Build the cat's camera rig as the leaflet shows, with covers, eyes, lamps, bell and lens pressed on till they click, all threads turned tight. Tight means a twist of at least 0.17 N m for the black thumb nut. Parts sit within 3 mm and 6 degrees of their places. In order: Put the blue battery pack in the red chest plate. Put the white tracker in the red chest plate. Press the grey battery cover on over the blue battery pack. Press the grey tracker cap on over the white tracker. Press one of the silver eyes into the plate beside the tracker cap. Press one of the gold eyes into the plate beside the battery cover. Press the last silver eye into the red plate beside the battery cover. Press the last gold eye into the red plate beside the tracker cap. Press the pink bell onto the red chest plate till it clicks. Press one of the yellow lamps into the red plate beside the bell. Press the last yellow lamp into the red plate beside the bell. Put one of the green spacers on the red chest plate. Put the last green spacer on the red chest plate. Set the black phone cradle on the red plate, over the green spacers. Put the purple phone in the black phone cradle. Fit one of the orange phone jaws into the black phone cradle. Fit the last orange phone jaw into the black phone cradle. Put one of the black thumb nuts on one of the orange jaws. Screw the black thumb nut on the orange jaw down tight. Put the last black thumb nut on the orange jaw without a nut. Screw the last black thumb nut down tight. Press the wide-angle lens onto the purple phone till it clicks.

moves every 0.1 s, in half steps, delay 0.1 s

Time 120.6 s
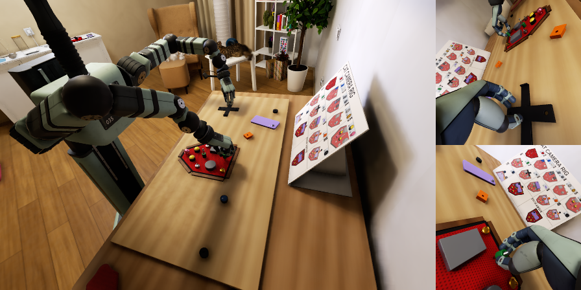C541 R492633388500600505600500500009t513528604i520549605m505551605r492535550e427542346 L498630482500600500461500592022t513477604i520444605m505443606r491466555e431568532

R498514499t500502500i500499500
Rt500501500i500500499m500500499r500500499
Rt500499500i500501500m500501500r500500499
Ri500501500
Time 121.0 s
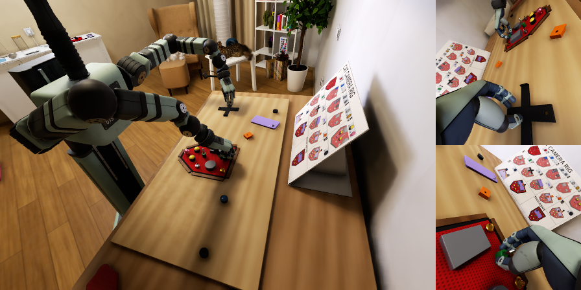C541 R492636388501600505600499500010t512527605i520549605m505551604r492535550e429545347 L498630482500600500461500592022t513477604i520444605m505443606r491466555e431568532

Ri500501500m500502500
Rt500499500i500502500m500502500
Rt500496500i500504500m500504500
Ri500504500m500503500
Ri500504500r500499502
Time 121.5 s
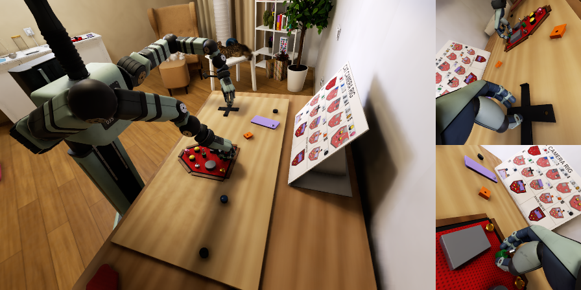C541 R492636388501600505600499500015t512525605i520552605m505554605r492535549e429545347 L498630482500600500461500592022t513477604i520444605m505443606r491466555e431568532

Rr500499504
Rm500501501r500499505
hold
hold
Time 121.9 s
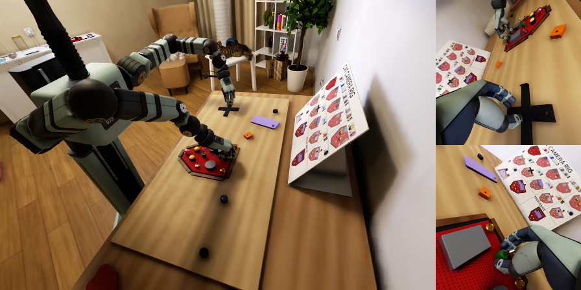C541 R492636388501600505600499500020t512523605i520556605m505556605r492534553e429545347 L498630482500600500461500592022t513477604i520444605m505443606r491466555e431568532

Rr500500501
hold
hold
R497500497
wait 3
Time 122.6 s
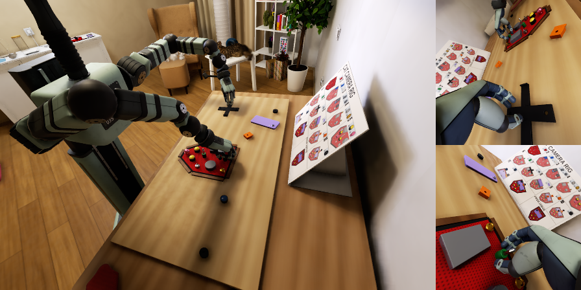C541 R492636388501600505600499500021t512522605i520556605m505557606r492534555e429545347 L498630482500600500461500592022t513477604i520444605m505443606r491466555e431568532

Lt500501501i500498501m500501499
Lt500508501i499490502m500507495
Lt500519502i497479502m499516481
Lt500527499i495473498m500517469
Lt500525497i495478496m501510467
Li495488497m501504477
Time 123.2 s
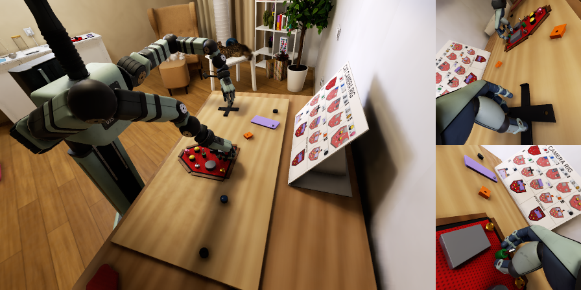C541 R492636388501600505600499500021t512522605i520556605m505557606r492534555e429545346 L498630482500600500461500592041t512495606i518423607m504459586r491466555e431568532

Lm500502491
Lm500501495
hold
Lm500500498
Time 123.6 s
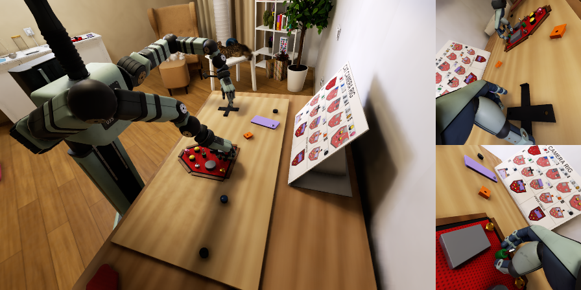C541 R492636388501600505600499500021t512522605i520556605m505557606r492534555e429545346 L498630482500600500461500592060t512510603i513411604m505463564r491466555e431568532

hold
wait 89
R498478499 Lt500492501i500507501
R497458497e488480493 L498500499t500489498i500510498
R491438484498500499500e477468482 L497518501t500487492i500512493
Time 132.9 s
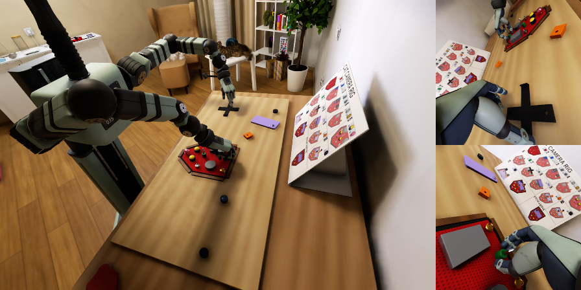C541 R492635388501600505600499500021t512522605i520556605m505557606r492534555e428544346 L498630482500600500461500592058t512509603i513413605m505463562r491466555e431568532

R485428466 L496538500t500489488i500510489
R477444439498500499500 L496546499500502500500t500491490i500508490
R470470417497500501500 L498544499t500497499i500503499m500500499r500500499
R468494406497500501500 L498532499501500498500t500500499i500499499m501500500r500501500
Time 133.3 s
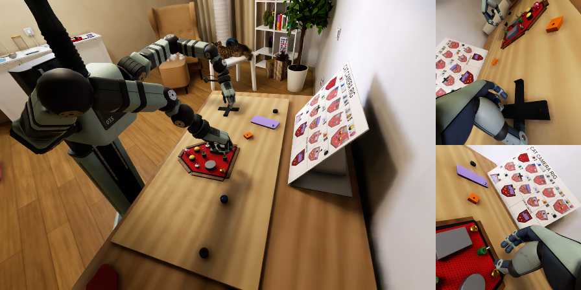C541 R490622381501600504600499500021t512522605i520556605m505556606r492534555e421536339 L498637482499600499461500592034t513493593i513429595m505463562r491466555e432568532

R466508407496500500500 L496520499t500498497i500502497m500500501
R468516417496500500500 Lt500497496m500500501r500500501
R473520431497500501500 Lt500495498i500504498
R480518447497500501500 Lt501496500i501505500
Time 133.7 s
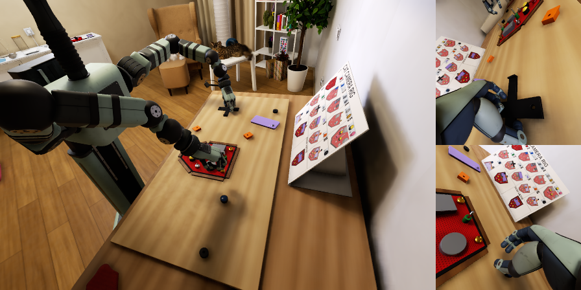C541 R483623361501600501600499500021t512522605i520556605m505557606r492534555e412535326 L498642482500600500461500592030t513490591i513431592m505463563r491467555e433568531

R486512464 Lt501495500
R492504482e493510484 Lt501495500i501505500
Lt500501500i501505500
R498500499 Lt500501500i500501500m500500499r500500499
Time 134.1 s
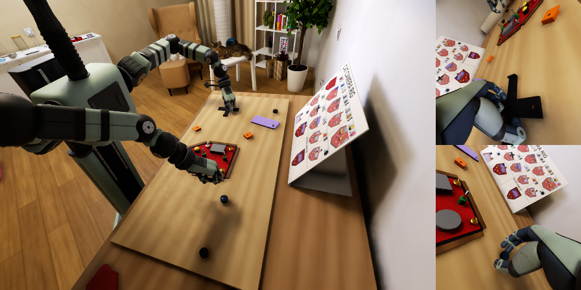C541 R480626353500600500600500500021t512522605i520556605m505557606r492534555e408537320 L498642482500600499461501592024t514486591i513434591m505463563r491466556e433568531

Lt500498499i500503499m500500498r500500498
Lt500496499i500503499m500500497r500500497
L497494501t500495499i500504499m500500497
L498486499m500500497r500500498
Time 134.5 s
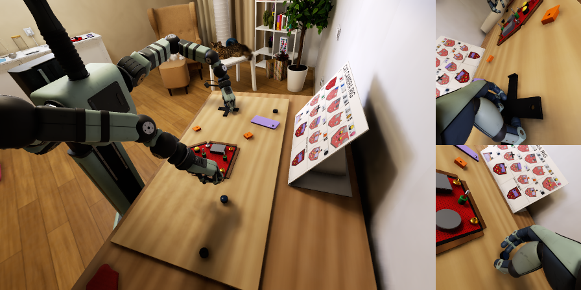C541 R480626353500600500600500500021t512522605i520556605m505557606r492534555e408537320 L498642482500600500461500592024t513486590i513436591m505463561r491466554e433568531

L497476492m500500497r500500498
L493470484r500500498
L490472470m500500497r500500498
L490476455t500498500i500503500r500500498
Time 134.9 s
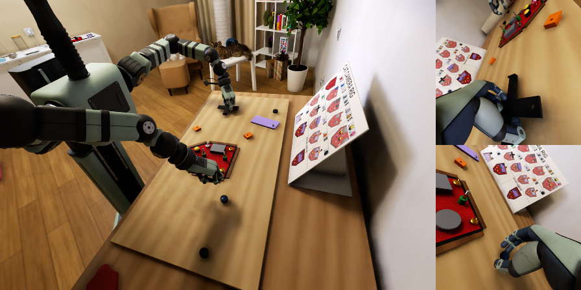C541 R480626353500600500600500500021t512522605i520556605m505557606r492534555e408537320 L498638481500600500461500592023t513485590i513436591m505463557r491466551e432568532

L489478442i500502500r500499498
L485478434m500500501r500499500
L481478424500502500500
L480480415
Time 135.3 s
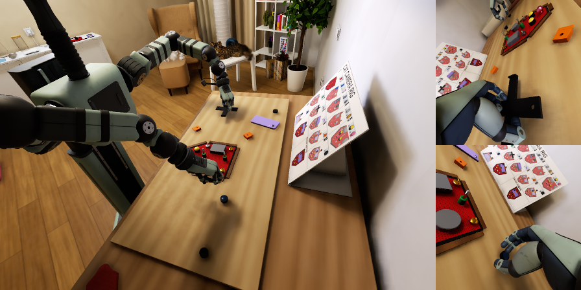C541 R480626353500600500600500500021t512522605i520556605m505557606r492534555e408537320 L496634469500600500461500592023t513485591i513436591m505463555r491465549e435563529

L480480408
L478480403
L477482401
L477482401498502499500
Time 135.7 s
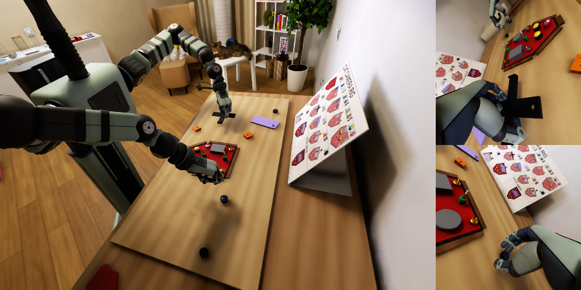C541 R480626353500600500600500500021t512522605i520556605m505557606r492534555e408537320 L492629449500600500462500592024t513485591i513436591m505463556r491465550e443554521

L478484399
L478486399e546476428
L477486401
L479488401
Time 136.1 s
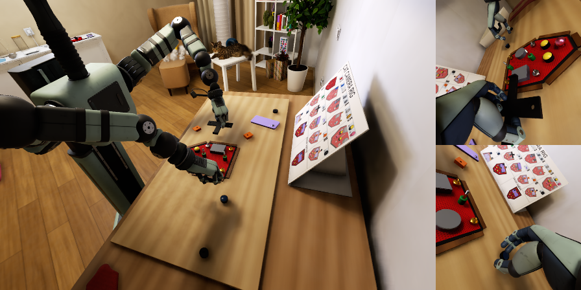C541 R480626353500600500600500500021t512522605i520556605m505557606r492534555e408537320 L488626427500600500463500593024t513485591i513436591m505463557r491465550e453547507

L480490399500502500500
L479494401
L480498410
L483502424
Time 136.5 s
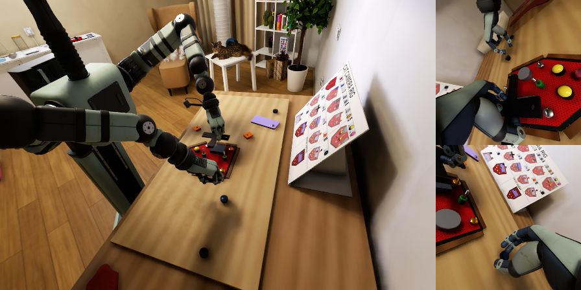C541 R480626352500600500600500500021t512522605i520556605m505557606r492534555e408537320 L484625405499600500464499593024t513485591i513436591m505463557r491465550e461542487

L488510450
L492516476
L495510491
L498502499
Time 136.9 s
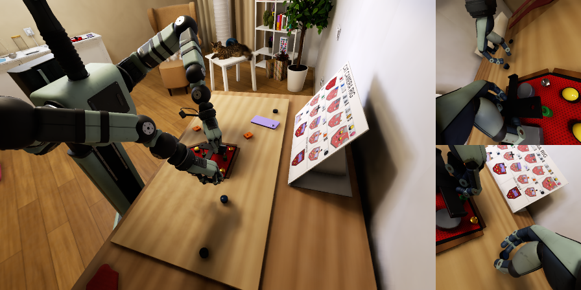C541 R480626352500600500600500500021t512522605i520556605m505557606r492534555e408537320 L482627392499600500463499593024t513485591i513436591m505463557r491465550e464542475

hold
hold
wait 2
L499500504
hold
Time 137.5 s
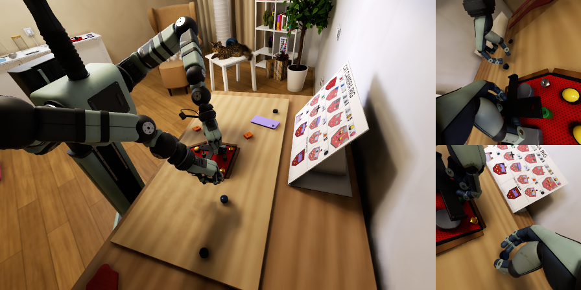C541 R480626352500600500600500500021t512522605i520556605m505556606r492534555e408537320 L482628392500600500463500593024t513485591i513436591m505463557r491465550e464542475

L499498502
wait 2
L499500502498500499500
L499504502496500499500
L497506501
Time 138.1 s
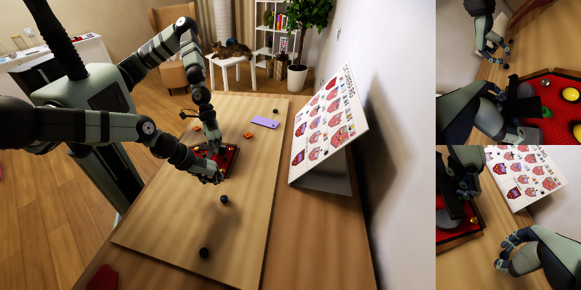C541 R480626352500600500600500500021t512522605i520556605m505557606r492534555e408537320 L482628393500600499463500593024t513485591i513436591m505463557r491465550e464543475

L498504499
L498504499
L497504501
hold
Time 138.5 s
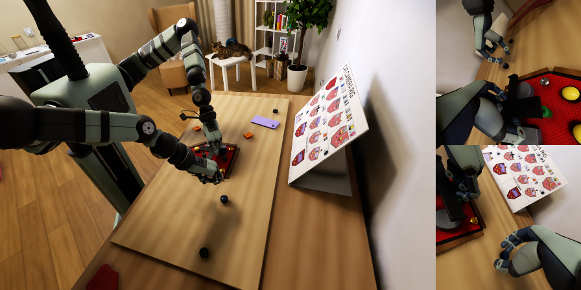C541 R480626352500600500600500500021t512522605i520556605m505557606r492534555e408537320 L482629392500600498463501593024t513485591i513436591m505463557r491465550e464544475

L499500502
hold
Lt501498500m500500501
hold
L497504501
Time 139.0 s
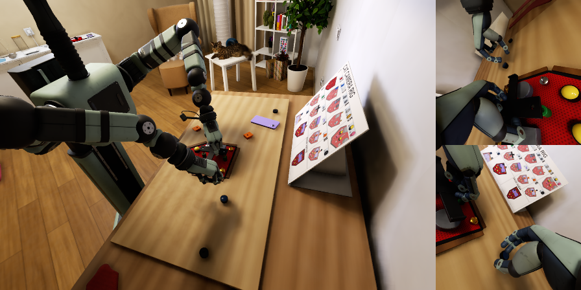C541 R480626352500600500600500500021t512522605i520556605m505557606r492534555e408537320 L482630393500600498464501593024t513485591i513436591m505463557r491465550e464544475

L497510501497500501500
L497514501
L499516502
L497516501e508518497
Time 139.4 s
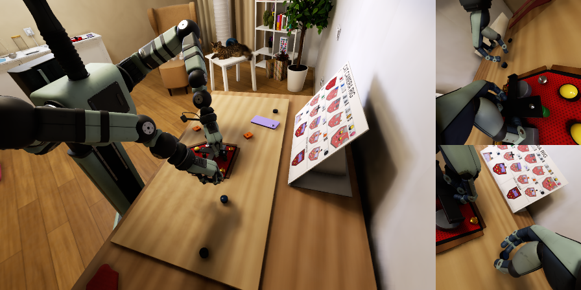C541 R480626352500600500600500500021t512522605i520556605m505557606r492534555e408537320 L482632393500600497463502593024t514485591i513436591m505463557r491465550e465545475

L497514501e506516496
L498512499e504512495
L498508499e504510495
Lt500499500i500501500
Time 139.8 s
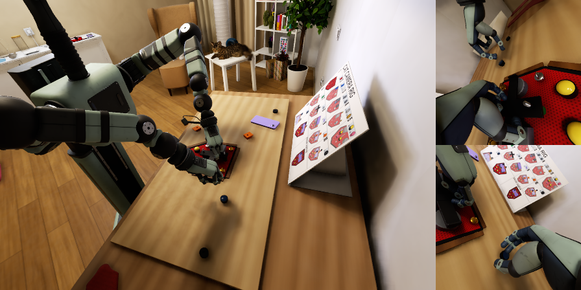C541 R480626352500600500600500500021t512522605i520556605m505557606r492534555e408537320 L482635392499600497464502593023t514485591i513436591m505463557r491465550e466548475

Lt500501500i500499500
hold
Lt500502500i500498500
Lt499502500
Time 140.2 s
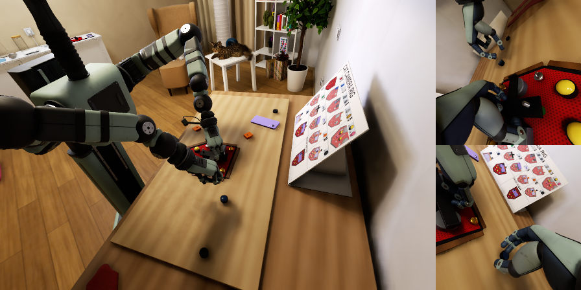C541 R480626352500600500600500500021t512522605i520556605m505557606r492534555e408537320 L482635392500600497464502593024t514486591i513435591m505463557r491465550e466549475

Lt499503500i500497500
hold
Lm500500501r500500501
Lm500500503r500501503
Lt500501500m500500504r500501504
hold
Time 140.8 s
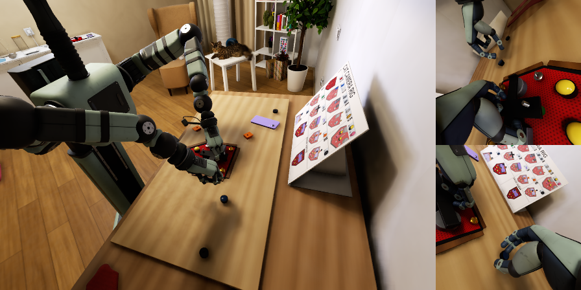C541 R480626352500600500600500500021t512522605i520556605m505557606r492534555e408537320 L482636392500600497464502593029t513489591i513432591m505463559r492465551e466549475

Lm500500502r500500502
hold
Lr500500501
L499494502500498500500
L502474505500496500500
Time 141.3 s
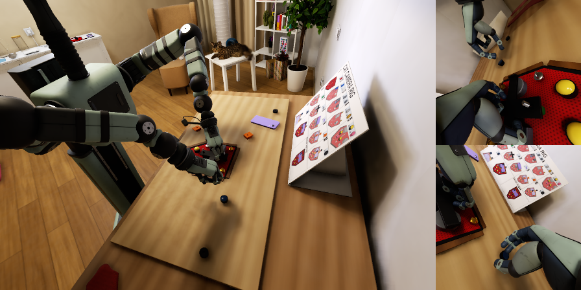C541 R480626352500600500600500500021t512522605i520556605m505557606r492534555e408537320 L482635392500600497463502593030t513490591i513432591m505463562r492466555e466549475

L509454510501490498500
L525452529501468498500
L546460548502446501500
L556472559502436501500
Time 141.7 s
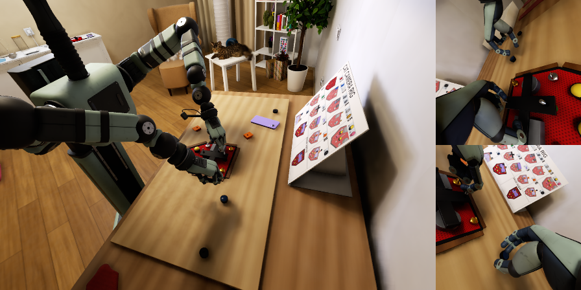C541 R480626352500600500600500500021t512522605i520556605m505557606r492534555e408537320 L486627397500600498447502585030t513490591i513432591m505463562r492466555e464543478

L559484562502432501500
L557492561502432501500e497494497
L558494560501432498500
L558496560501432498500
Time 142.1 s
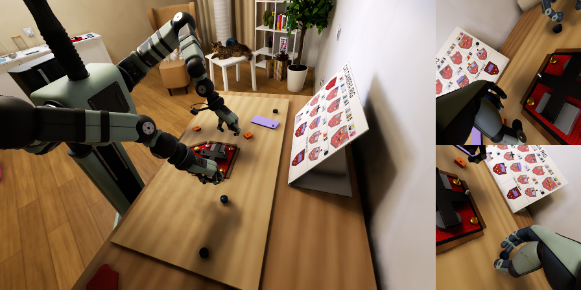C541 R480626352500600500600500500021t512522605i520556605m505557606r492534555e408537320 L499624411500600498412501548030t513490591i513432591m505463562r492466555e461539480

L558498560503432499500
L557502561502432501500
L557504561502432501500
L558504560502432501500
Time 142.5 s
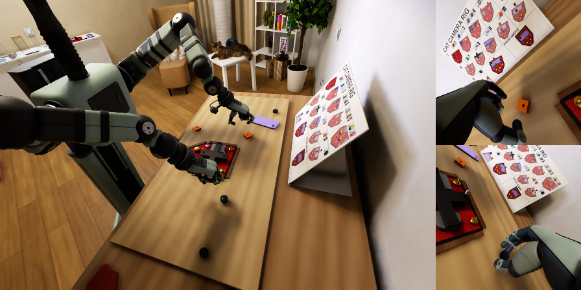C541 R480626352500600500600500500021t512522605i520556605m505557606r492534555e408537320 L512624424500600499400500498030t513490591i513432591m505463562r492466555e462539475

L558506560501432498500
L557506561501434498500
L557508561500434500500
L553510557502438501500
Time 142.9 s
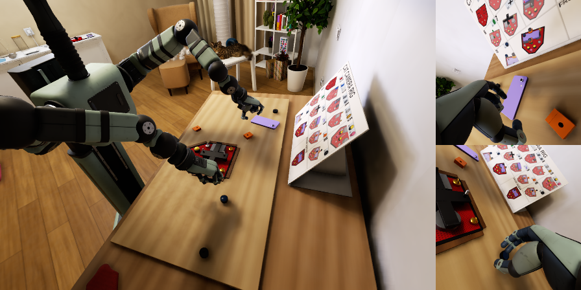C541 R480626352500600500600500500021t512522605i520556605m505557606r492534555e408537320 L526626438500600499414499449030t513490591i513432591m505463562r492466555e465543466

L546510548502446501500e509544435
L535506536501460498500e503534439
L523502524501472498500e501532455
L510502513501486498500e500522474
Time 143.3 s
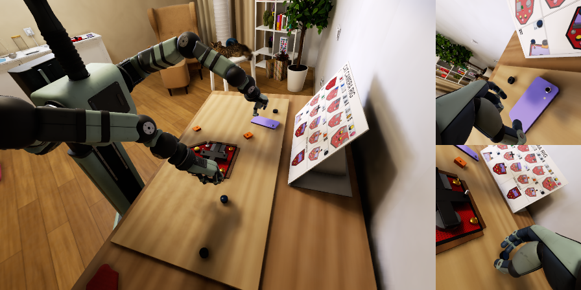C541 R480626352500600500600500500021t512522605i520556605m505557606r492534555e408537320 L535628447499600499439499421030t513490591i513432591m505463562r492466555e467551455

hold
hold
hold
L497498501t500500501i500499502m500500501
Lt501503506i500494508m499499510
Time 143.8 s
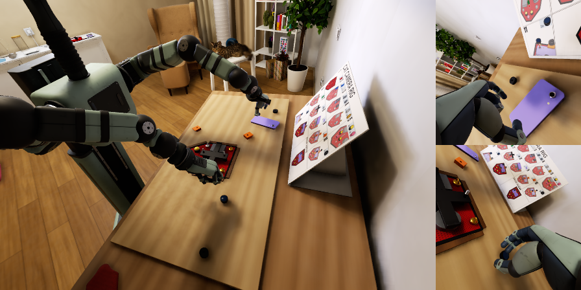C541 R480626352500600500600500500021t512522605i520556605m505557606r492534555e408537320 L536629448500600500442500419030t513490591i513432591m505463562r492466555e467553452

Lt503510512i502487513m499490528
Lt501516511i503485510m499465539
Lt500516506i506487504m501454531
Li503494500m501459514
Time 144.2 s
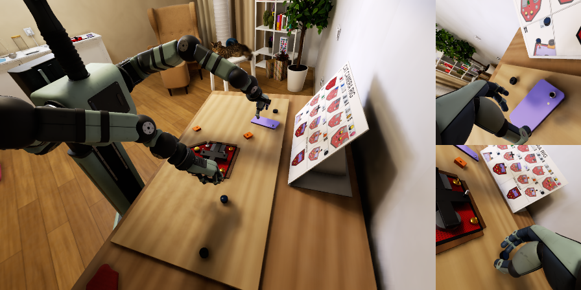C541 R480626352500600500600500500021t512522605i520556605m505557606r492534555e408537320 L536628448500600500442500419060t515503603i515416604m504444598r492466555e467553452

Lt499504500i504497500
Lt499502500m500489500
hold
Lm500498500
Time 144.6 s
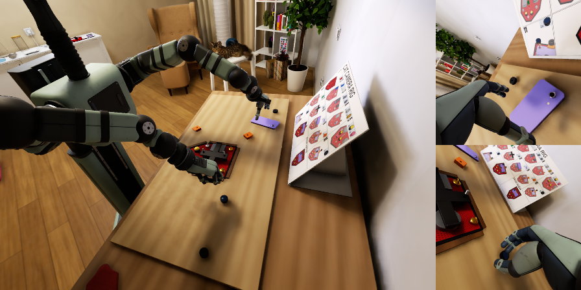C541 R480626352500600500600500500021t512522605i520556605m505557606r492534555e408537320 L536628448500600500442500419081t513510603i520411604m505411605r492466555e467553452

hold
Lt499496501i500507501m500504500
Lt499493501i500508501m500507500
Lt500492501i500507501m500505500
Lt500494500i500504500m500505500
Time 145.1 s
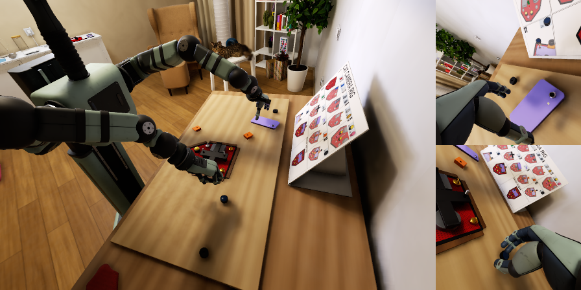C541 R480626352500600500600500500021t512522605i520556605m505557606r492534555e408537320 L536628448500600500442500419076t513505604i520418605m505415605r492466555e467553452

Lt500499500i500501500m500501500
Lt500491501i499506500m500506500r500500499
L497508501t500499500i499500500m500501500r500500501
L497526503498500499500t500496500i500502500m500502500r500500501
L497538503t500503499i500498500
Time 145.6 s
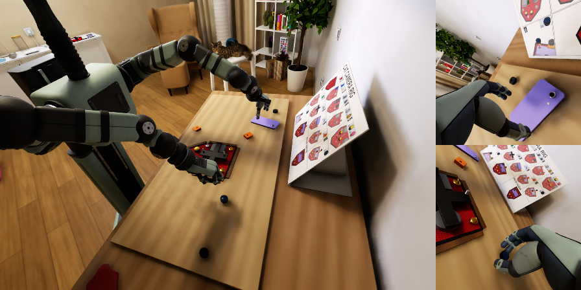C541 R480626352500600500600500500021t512522605i520556605m505557606r492534555e408537320 L536629448500600500442500419063t513497605i520423605m505420605r492466555e467554452

L497540503
L497532501i500498500
L496522500
L496510500
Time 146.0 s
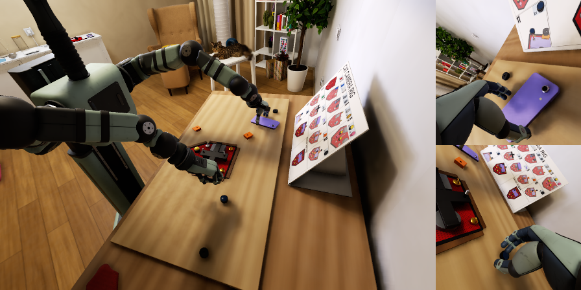C541 R480626352500600500600500500021t512522605i520556605m505557606r492534555e408537320 L536638449500600499442499419067t513500604i520421605m505420605r491466556e468558452

L497504501
hold
hold
Lt500495500i500503500m500504500
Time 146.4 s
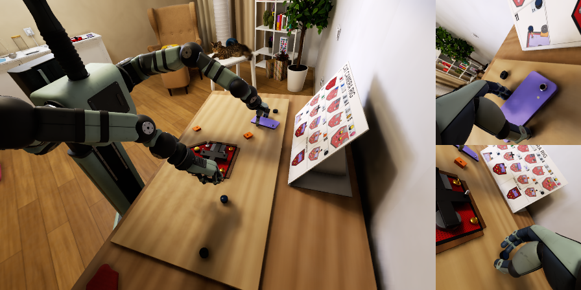C541 R480626352500600500600500500021t512522605i520556605m505557606r492534555e408537320 L536639448500600499442500419067t513500604i520421605m505421605r491466556e468559451

Lt500492500i500506500m501507500
Lt500489500i500509500m501510500
Lt500499501i500511500m500513501
Lt500499500i501500500m500509501
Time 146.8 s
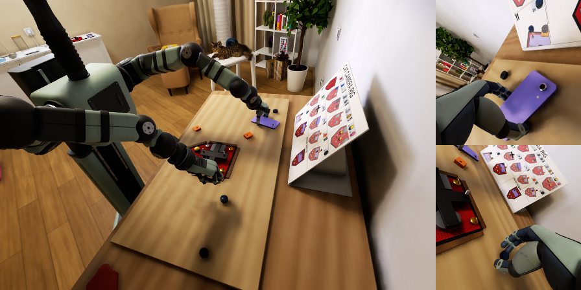C541 R480626352500600500600500500021t512522605i520556605m505557606r492534555e408537320 L536639449500600500442500419057t513494604i520426605m506424605r491466556e468559451

Lt501482499i500506500m500506500r500500498
L494504498497500501500t503463492i499512499m499512497
Lt504454485i498522497m499520495r500500497
Lt504457486i498523497m499522495
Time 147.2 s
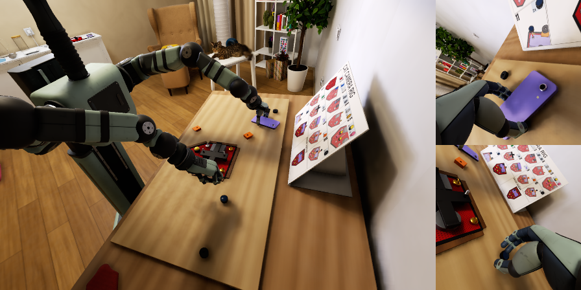C541 R480626352500600500600500500021t512522605i520556605m505557606r492534555e408537320 L536639449501600499442500419053t512491604i520426605m505425605r492466554e468559451

Lt505457485i498526496m499524494r500500498
Lr500500498
Lr500500498
hold
L496498499m500524495r500500498
L496492499t505459486i498525496m500523495r500500498
L494484498t504462488i498523497m500521496r500499498
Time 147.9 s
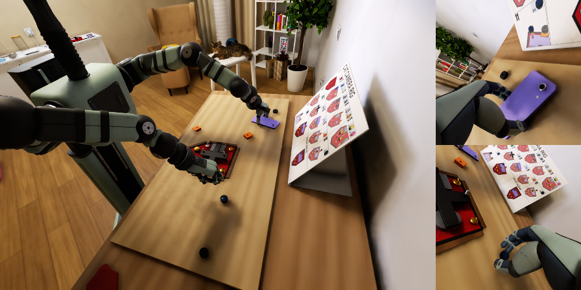C541 R480626352500600500600500500021t512522605i520556605m505557606r492534555e408537320 L536639449500600499442499419053t512491605i520426605m505425605r492466550e468559452

L493476497500504500500t503464490i498521498m499519497r500499498
L493476497500512500500
L491482496500516500500t503464490m500518497r500499499
L488488493500520500500
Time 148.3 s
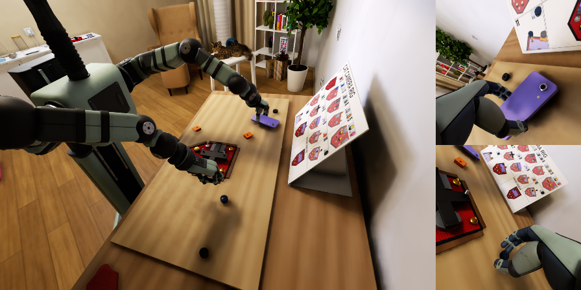C541 R480626352500600500600500500021t512522605i520556605m505557606r492534555e408537320 L535635448500600499438499421053t513491605i520426605m505426605r492465548e468555453

L485490488500526500500
L485488488500528500500t503460488i498523497m499520496r500499499
L484486487498532499500t503460487m499521495
L482488484498534499500
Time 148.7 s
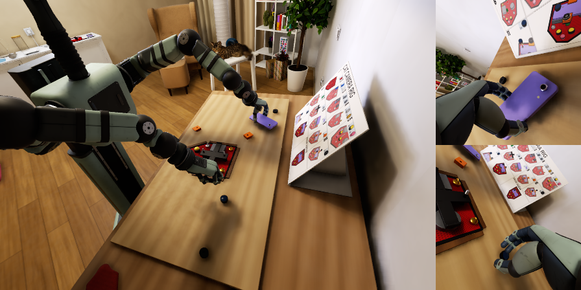C541 R480626352500600500600500500021t512522605i520556605m505557606r492534555e408537320 L533633445500600499425499434053t513491605i520426605m505426605r491464547e466549458

L481488484500536500500
L481490484500536500500i499523497
L481490484500536500500
L481490482499538502500
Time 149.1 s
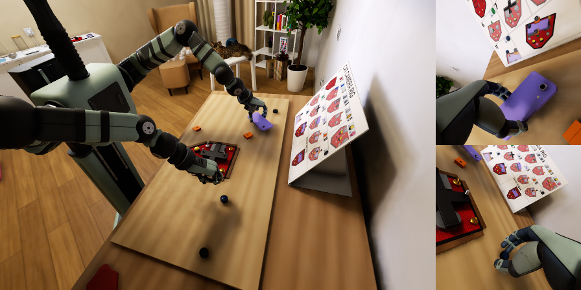C541 R480626352500600500600500500021t512522605i520556605m505557606r492534555e408537320 L530631441500600499410500457053t513491605i519426605m505426605r491463547e464543465

L483490483499538502500
L482490484500536500500
L481490484500536500500
L481492484498538499500e496496533
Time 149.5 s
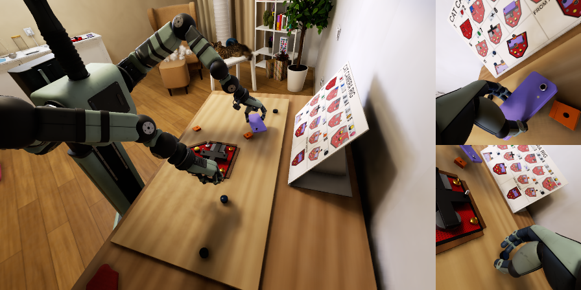C541 R480626352500600500600500500021t512522605i520556605m505557606r492534555e408537320 L526629437499600500401499484053t513491605i519426605m505426605r491463547e462539471

L481492482498538499500e496500533
L483490483500536500500e496500526
L481492484500536500500e495498524
L481492484500538500500
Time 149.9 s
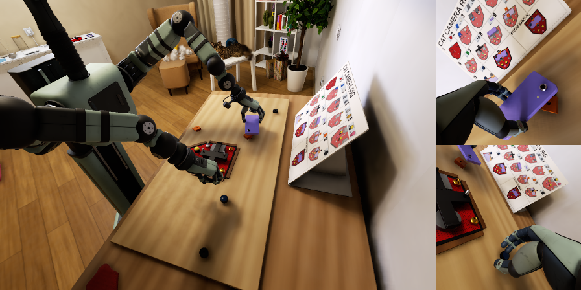C541 R480626353500600500600500500021t512522605i520556605m505557606r492534555e408537320 L523627434499600500401500513053t513491605i519426605m505426605r491463547e460537478

L481492482499538502500
L483492483499536502500
L481492484500536500500
L481492482498538499500t502461488m500520496
